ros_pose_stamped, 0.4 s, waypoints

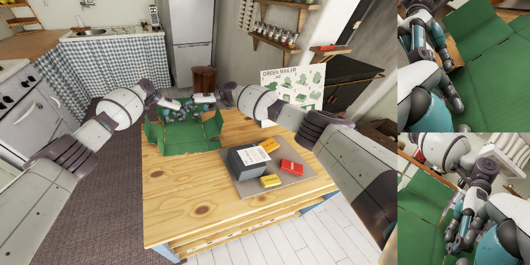R 890 -123 48, 11 53 -84, 17 82 54, 13, tips 25 35 134, 26 81 135, 8 54 93. L 897 -38 3, 1 -10 -100, 1 100 -10, 10, tips 24 -37 134, 26 -80 136, 9 -55 93. Base. Head -13 45. Camera 218 -18 572, 69 -16 -71, -22 -97 0
right_pose: {position: {x: 0.8902, y: -0.1231, z: 0.0481}, orientation: {x: 0.098, y: 0.954, z: 0.282, w: 0.028}}
right_gripper: {position: 0.0125}
right_thumb: {thumb_x: 0.0247, thumb_y: 0.0349, thumb_z: 0.1338}
right_index: {index_x: 0.0259, index_y: 0.0814, index_z: 0.1355}
right_middle: {middle_x: 0.0084, middle_y: 0.0542, middle_z: 0.0931}
left_pose: {position: {x: 0.8965, y: -0.0383, z: 0.0033}, orientation: {x: 0.004, y: 0.999, z: -0.048, w: 0.003}}
left_gripper: {position: 0.0100}
left_thumb: {thumb_x: 0.0238, thumb_y: -0.0371, thumb_z: 0.1336}
left_index: {index_x: 0.0261, index_y: -0.0802, index_z: 0.1355}
left_middle: {middle_x: 0.0089, middle_y: -0.0547, middle_z: 0.0929}
base: {forward: 0.0000, left: 0.0000, turn_left: 0.000}
head: {pan: -0.225, tilt: 0.790}

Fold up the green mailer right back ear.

right_pose: {position: {x: 0.8929, y: -0.1197, z: 0.0430}, orientation: {x: 0.101, y: 0.947, z: 0.303, w: 0.028}}
right_gripper: {position: 0.0135}
right_thumb: {thumb_x: 0.0238, thumb_y: 0.0336, thumb_z: 0.1340}
right_index: {index_x: 0.0259, index_y: 0.0816, index_z: 0.1356}
right_middle: {middle_x: 0.0084, middle_y: 0.0540, middle_z: 0.0925}
left_pose: {position: {x: 0.8968, y: -0.0393, z: -0.0109}, orientation: {x: 0.004, y: 0.999, z: -0.054, w: 0.001}}
left_gripper: {position: 0.0156}
left_thumb: {thumb_x: 0.0243, thumb_y: -0.0314, thumb_z: 0.1373}
left_index: {index_x: 0.0260, index_y: -0.0799, index_z: 0.1348}
left_middle: {middle_x: 0.0089, middle_y: -0.0548, middle_z: 0.0929}
